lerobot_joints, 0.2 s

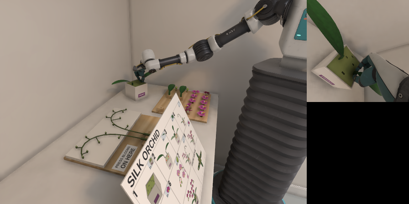R joints 16 49 48 3 -69 58, 289 -768 916, -31 -8 -95, 14 -99 4, 5, tips 15 33 124, 15 61 126, 6 45 63, -10 43 56, -22 41 51. Torso joints 455. Base. Camera 957 141 1333, -58 -67 -46, -76 65 2
{"j1.pos": 16.4, "j2.pos": 49.1, "j3.pos": 47.5, "j4.pos": 3.5, "j5.pos": -69.1, "j6.pos": 58.1, "grip.pos": 5, "thumb_x.pos": 15.4, "thumb_y.pos": 32.9, "thumb_z.pos": 124.1, "index_x.pos": 15.4, "index_y.pos": 60.9, "index_z.pos": 125.6, "middle_x.pos": 6.2, "middle_y.pos": 45.1, "middle_z.pos": 63.2, "ring_x.pos": -9.9, "ring_y.pos": 42.7, "ring_z.pos": 55.7, "little_x.pos": -21.6, "little_y.pos": 41.3, "little_z.pos": 51.1, "t1.pos": 455.3, "forward.pos": 0.0, "left.pos": 0.0, "turn_left.pos": 0.0}

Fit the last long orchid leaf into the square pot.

{"j1.pos": 16.1, "j2.pos": 49.2, "j3.pos": 47.9, "j4.pos": 3.7, "j5.pos": -69.2, "j6.pos": 58.2, "grip.pos": 12, "thumb_x.pos": 15.4, "thumb_y.pos": 28.4, "thumb_z.pos": 124.2, "index_x.pos": 14.6, "index_y.pos": 65.4, "index_z.pos": 125.0, "middle_x.pos": 6.2, "middle_y.pos": 44.1, "middle_z.pos": 68.3, "ring_x.pos": -9.8, "ring_y.pos": 41.1, "ring_z.pos": 60.8, "little_x.pos": -21.2, "little_y.pos": 38.7, "little_z.pos": 55.2, "t1.pos": 455.4, "forward.pos": 0.0, "left.pos": 0.0, "turn_left.pos": 0.0}
